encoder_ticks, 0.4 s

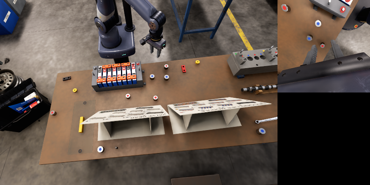R joints -49 24 95 0 61 98, 326 302 1070, 0 0 -100, -75 -66 0, 42. Torso joints 578. Base. Camera 925 194 1756, -44 -2 -90, 8 99 -7
1494,2316,3124,2047,2748,3160,42,578,0,0,2048

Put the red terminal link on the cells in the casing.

1419,2447,2997,2050,2741,3040,42,578,0,0,2048
